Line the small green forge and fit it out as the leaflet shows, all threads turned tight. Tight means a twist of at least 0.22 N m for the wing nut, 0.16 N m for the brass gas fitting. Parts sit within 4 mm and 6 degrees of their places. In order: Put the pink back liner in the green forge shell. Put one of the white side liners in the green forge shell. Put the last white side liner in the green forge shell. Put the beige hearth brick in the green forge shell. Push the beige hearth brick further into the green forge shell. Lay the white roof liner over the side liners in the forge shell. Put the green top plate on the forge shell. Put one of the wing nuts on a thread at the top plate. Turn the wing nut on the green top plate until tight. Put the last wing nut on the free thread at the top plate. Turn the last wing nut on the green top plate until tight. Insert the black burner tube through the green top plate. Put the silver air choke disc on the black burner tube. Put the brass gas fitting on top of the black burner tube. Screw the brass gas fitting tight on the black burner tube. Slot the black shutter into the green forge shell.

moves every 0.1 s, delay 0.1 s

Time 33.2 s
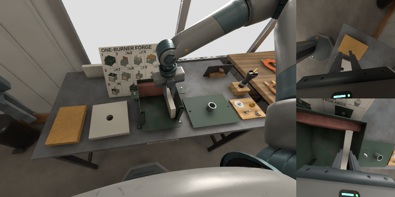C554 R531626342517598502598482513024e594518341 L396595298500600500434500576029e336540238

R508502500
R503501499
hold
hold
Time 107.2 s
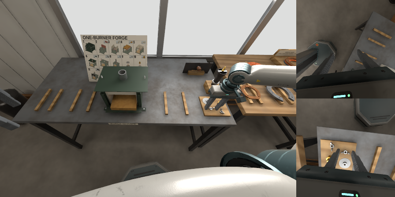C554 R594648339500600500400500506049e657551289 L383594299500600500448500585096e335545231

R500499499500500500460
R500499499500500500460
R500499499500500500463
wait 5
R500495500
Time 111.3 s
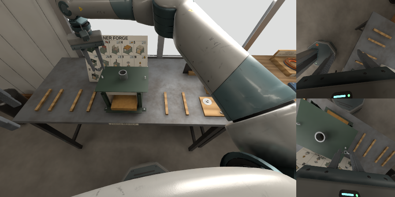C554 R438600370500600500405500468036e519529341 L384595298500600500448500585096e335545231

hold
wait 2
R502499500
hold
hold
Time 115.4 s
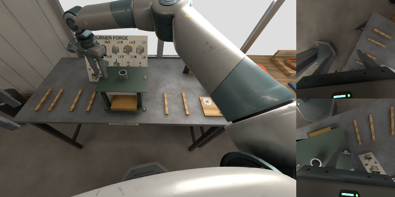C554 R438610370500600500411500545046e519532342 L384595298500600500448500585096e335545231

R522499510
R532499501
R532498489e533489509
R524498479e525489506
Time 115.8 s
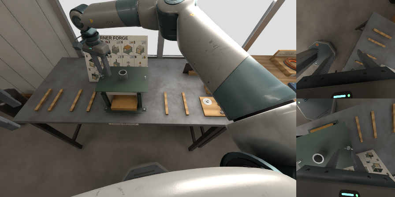C554 R445610372500600500411500545046e528530345 L384595298500600500448500585096e336545231

R509499471e511491501
R496499468e498494498
R484499473e485499495
R477499479e476503493
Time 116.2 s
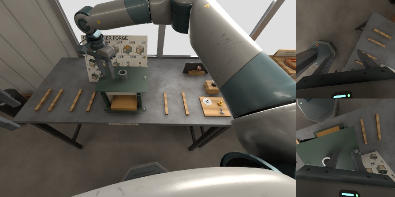C554 R448610364500600501411500545046e529527345 L383595298500600500448500585096e335545230

R476499494e473507492
R480499509
R489499522
R500499530
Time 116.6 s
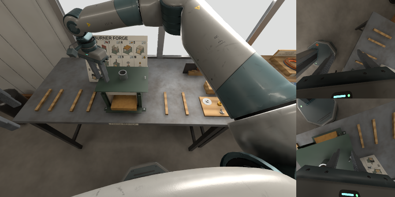C554 R440610363501600500411501545046e521529343 L383595298500600500448500585096e335545231

R513499529
R524499524
R528499510
R526499494
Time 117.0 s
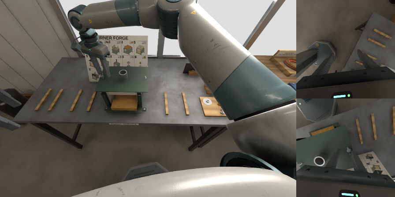C554 R444610371500600500411500545047e526530344 L384595298500600500448500585096e336545231

R517499480
R506499471
R492499468
R482499473
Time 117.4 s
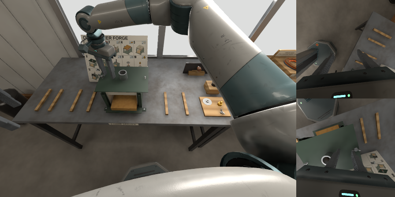C554 R449610366500600501411500545047e530527345 L383595298500600500448500585096e335545230

R476499483
R475499498
R483499514
R491499524
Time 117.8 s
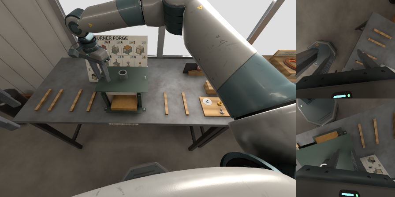C554 R441610361501600500411501545046e522529343 L383595298500600500448500585096e335545231

R504499530
R516499529
R526499520
R528498506e524494507
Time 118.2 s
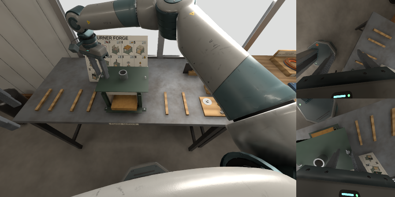C554 R443610371500600500411500545047e525531344 L384595298500600500448500585096e336545231

R523498489e521490505
R515498477
R502499470
R490499469
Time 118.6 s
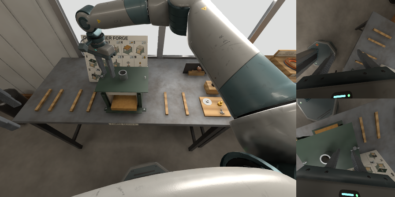C554 R449610367500600501411500545047e531527345 L383595298500600500448500585096e335545230

R480499476
R475499486
R477499503
R484499516
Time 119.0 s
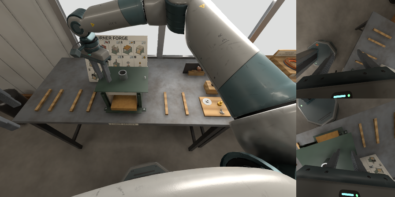C554 R443610361501600501411501545045e524528343 L383595298500600500448500585096e335545231

R495499526
R507499531
R519499527
R527499518
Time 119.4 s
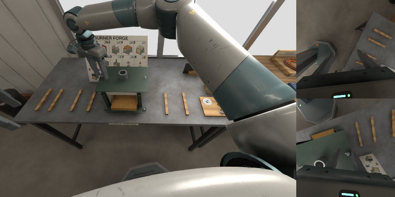C554 R441610369500600500411501545046e523531344 L384595298500600500448500585096e336545231

R527499501
R522498486
R511499474
R500499468e501492498
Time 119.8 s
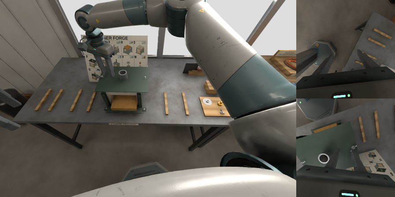C554 R449610369500600500411500545047e531529345 L383595298500600500448500585096e335545230

R487499470e487494494
R478499477
R475499491
R478499506
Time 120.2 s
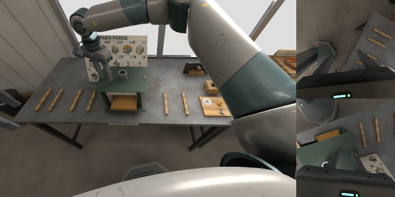C554 R444610361500600501411500545046e525527344 L383595298500600500448500585096e335545231

R487499520
R498499528
R512499530
R520499526
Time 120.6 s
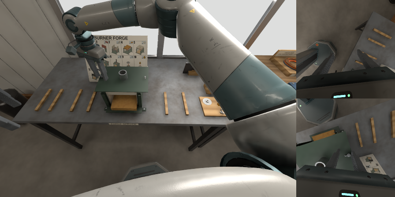C554 R440610367501600500411501545046e522530343 L383595298500600500448500585096e336545231

R510500513
R493502500
R483506492
R483508490
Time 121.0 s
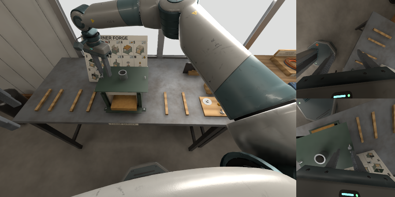C554 R441611371500600500411500545046e520532343 L383595298500600500448500585096e335545230

R491506494
hold
hold
hold
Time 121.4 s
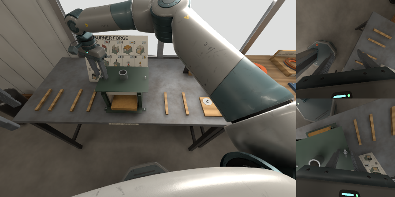C554 R438613369500600500411500545046e518533342 L384595298500600500448500585096e336545231

hold
hold
R501499499500500500460
R502499499500500500460
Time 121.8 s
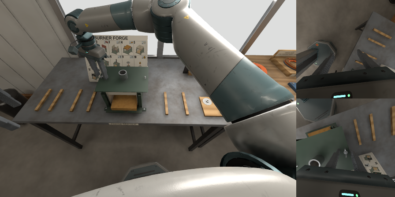C554 R438613369500600500411500545046e518533342 L383595298500600500448500585096e336545231

R502499499500500500465
hold
R502499499500509501500
R502499499500527501500
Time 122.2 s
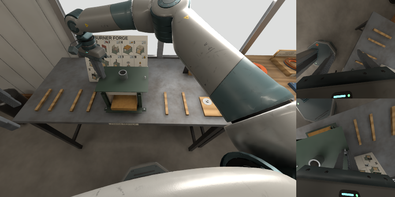C554 R438613369500600500411500545014e519533342 L383595298500600500448500585096e336545231

R502499499500543500500
R502499499500552500500
R501499499500554500500e493494496
R501499499500555500500
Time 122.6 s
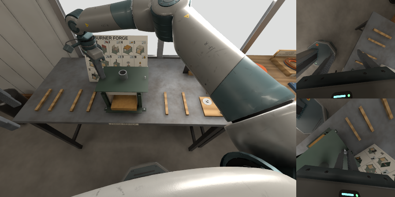C554 R438613369500600500442500581014e518531342 L384595298500600500448500585096e336545231

R501499499500555500500
R501499499500556500500
R501499499500550500500
R501499500500540500500
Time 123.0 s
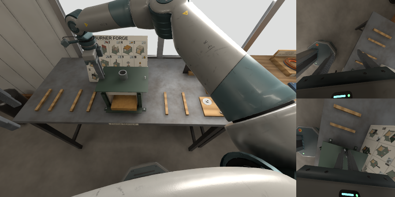C554 R438613369500600500502500600014e517528341 L383595298500600500448500585096e335545231

R501499500500531500500
R501499500501527500500
R501499500501521500500e495496496
R501499500501514500500
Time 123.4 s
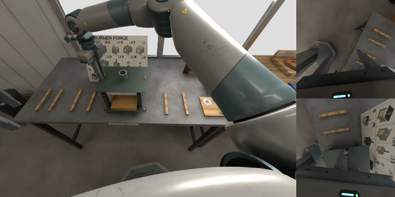C554 R438613369500600500538500593014e516527340 L383595298500600500448500585096e335545231

hold
hold
hold
R501499500501502500532
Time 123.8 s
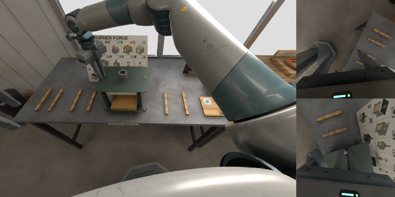C554 R438613369500600500544500590014e516526340 L383595298500600500448500585096e335545231

hold
hold
hold
R502497499
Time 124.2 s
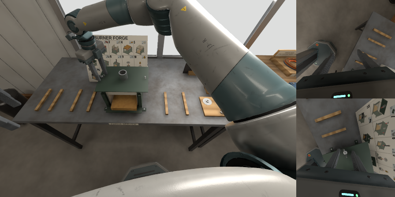C554 R438613369500600500546500589046e516526339 L383595298500600500448500585096e335545231

R502484499
R504470498
R513460496500498500500
R526459493500496500500
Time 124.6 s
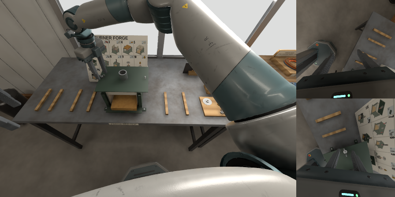C554 R439607369500600501546499589046e518521339 L384595298500600500448500585096e336545231

R547467489499494500500
R565478486499493500500
R577490483499493500500e576474510
R582499482499492500500e579480507
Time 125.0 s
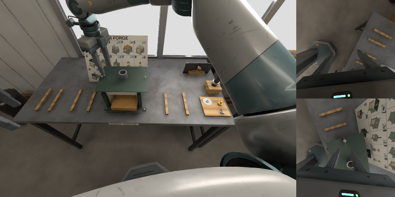C554 R454597366500600501540499592046e538511342 L384595298500600500448500585096e336545231

R583505481499492500500
R583509481499492500500
R583512481499492499500
R582514482499492499500
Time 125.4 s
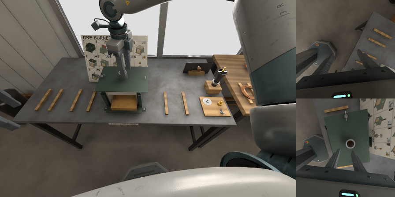C554 R481599360499600501531500595046e565507342 L383595298500600500448500585096e335545231

R582517482499492499500e574506492
R582518482500492499500e574507487
R581519482500492500500e573510483
R581520482500492500500e573513479
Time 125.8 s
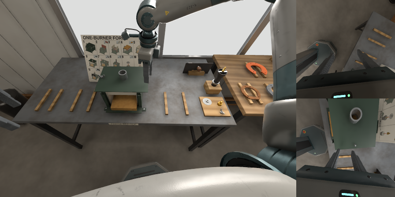C554 R508604354500600501522499598046e591509338 L383595298500600500448500585096e335545230

R580521482499492499500
R580522482499493499500
R579522482499493499500
R579523482500492499500e577540461
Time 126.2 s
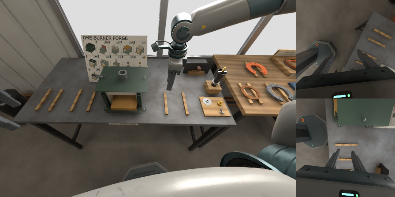C554 R535612349499600500513500599046e617516328 L383595298500600500448500585096e335545230

R579524482500492499500e575548455
R579525482500492499500e572553448
R579526483500493499500
R577526483500492499500
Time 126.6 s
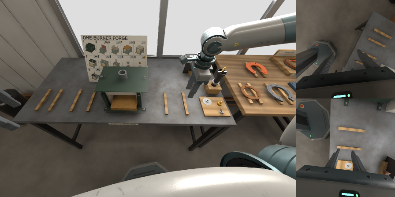C554 R562620343499600501503500600046e642532311 L383594298500600500448500585096e335545231

R577527483500492499500e551546432
R576527483500492499500e545544429
R575527483500493499500e536539429
R570526485500493499500
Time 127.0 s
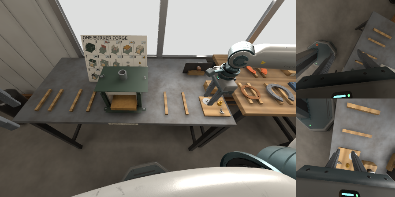C554 R587629338499600500494500600046e658548286 L383594298500600500448500585096e335545231

R560524487500494499500
R548519489500495499500
R530512493
hold
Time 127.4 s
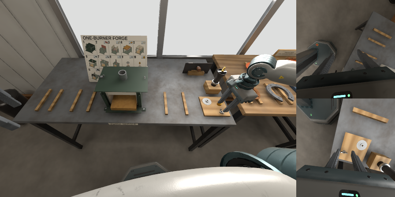C554 R607637333499600500487500599046e663555270 L383595299500600500448500585096e334545231

R504501499
hold
hold
hold
hold
